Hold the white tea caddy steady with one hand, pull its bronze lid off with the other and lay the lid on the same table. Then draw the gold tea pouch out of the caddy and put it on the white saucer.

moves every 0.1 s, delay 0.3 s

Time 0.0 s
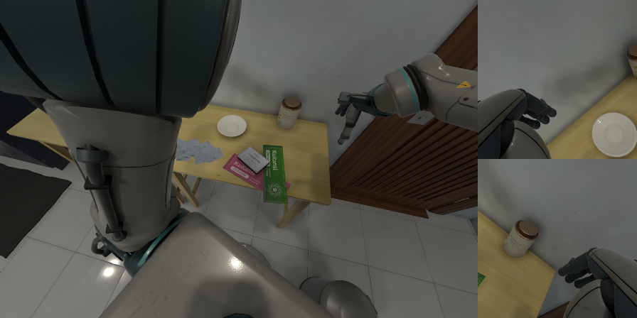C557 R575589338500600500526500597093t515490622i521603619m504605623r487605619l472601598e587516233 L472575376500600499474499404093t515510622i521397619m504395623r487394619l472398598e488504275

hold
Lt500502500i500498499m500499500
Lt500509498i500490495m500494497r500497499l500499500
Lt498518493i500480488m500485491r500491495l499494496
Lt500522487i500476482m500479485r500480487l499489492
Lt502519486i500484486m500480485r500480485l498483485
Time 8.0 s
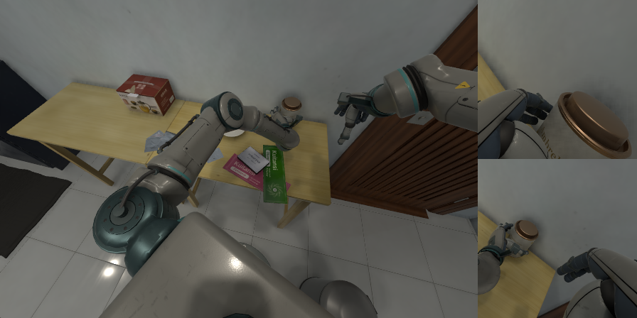C557 R575589338500600500526500597093t515490622i524603619m506605623r491532578l482532571e587516233 L561643413562534570575500434093t515517618i521389615m504388619r487388615l471392594e492576333

hold
Rt500505500i500496501m500495500 Lt500495503i500505503m500506503r500505503l500505504
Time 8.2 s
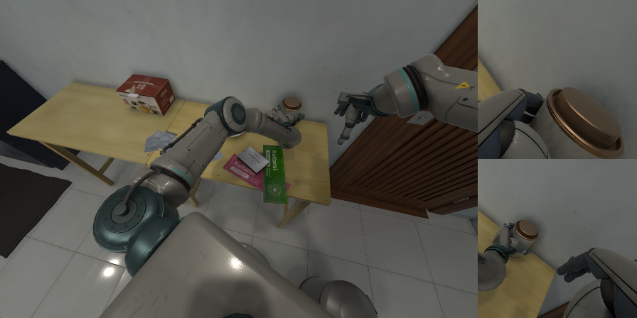C557 R575589338500600500526500597093t515490622i524603619m506605623r491532578l482532571e587516233 L562644414562534570575500434093t515517618i521389615m504388619r487388615l471392594e493577332

hold
Rt500505500i500497501m500495500 Li500506503m500506503r500505503
Rt500503500m500497500 Lt500496502i500506503m500505502r500506502l500504503
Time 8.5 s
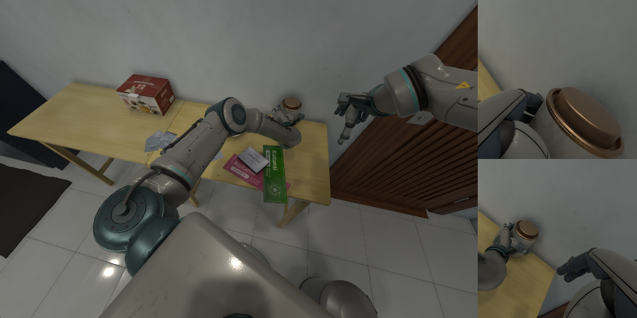C557 R575589338500600500526500597093t515490622i524603619m506605623r491532578l482532571e587516233 L562644414562534570575500434093t515517618i521389615m504388619r487388616l471392594e493577332

Ri500498501 Lt500497501m500505501r500505501
Lt500497501i500499500m500505500r500505500
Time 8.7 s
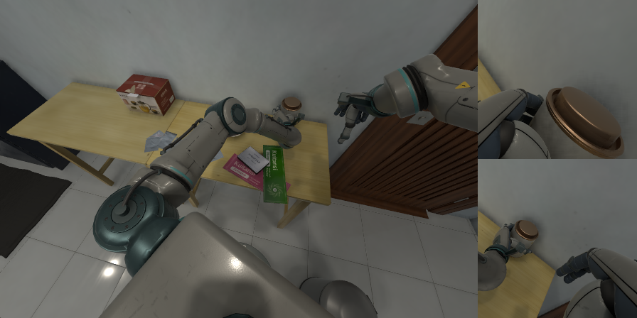C557 R575589338500600500526500597091t515494622i524600620m506601623r491532578l482532571e587516233 L562644414562534570575500434093t515513621i521394618m504393622r488392618l471396597e493577332

Lt500497500m500504500r500505500l500502501
Lt500497500m500504500r500505500l500503502
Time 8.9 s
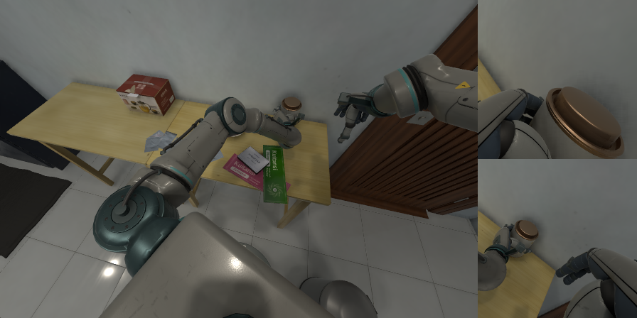C557 R575589338500600500526500597088t515496622i524600620m506599623r491532578l482532571e587516233 L562644414562534570575500434093t515511622i521397619m504396623r488395619l471398598e493577332

Lt500497500m500505500r500505500
Lt500496500r500505500l501500500
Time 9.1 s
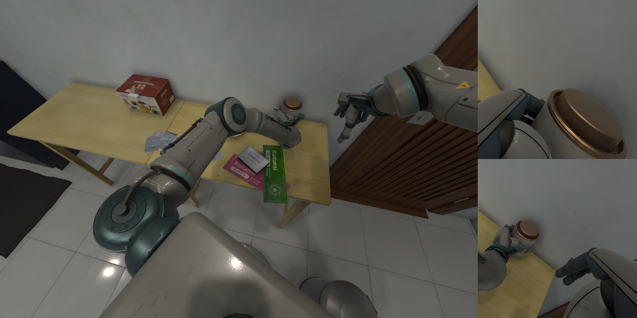C557 R575589338500600500526500597087t515497622i524598621m506599623r491532578l482532571e587516233 L562644414562534570575500434093t515509622i521396619m504399623r488398619l472400599e493577332

Lt500496500m500505500r500505500l500503501
Lt500490501i500506502m500503500r500502500
